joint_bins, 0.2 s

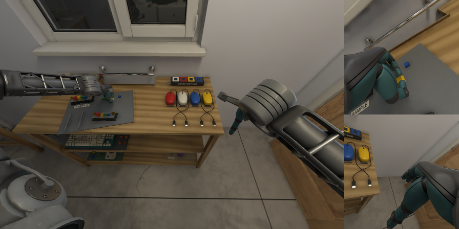R joints 97 16 -84 90 -119 87 -106, 578 39 236, 0 0 -100, 100 0 0, 96, tips 15 -12 123, 21 106 124, 4 106 125, -13 107 122. L joints 16 115 -52 105 61 -33 79, 392 678 59, 0 0 -100, -67 -74 0, 5, tips 18 -32 107, 18 -59 108, 6 -44 64, -10 -42 57. Torso joints 389. Camera 216 49 625, 46 40 -80, 66 -76 0

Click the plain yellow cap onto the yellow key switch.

128 128 128 128 128 128 128 255 128 128 128 128 128 128 128 128 128 128 128 128 142 150 98 154 106 147 146 0 128 128 128 128 128 128 128 128 128 128 128 128 128
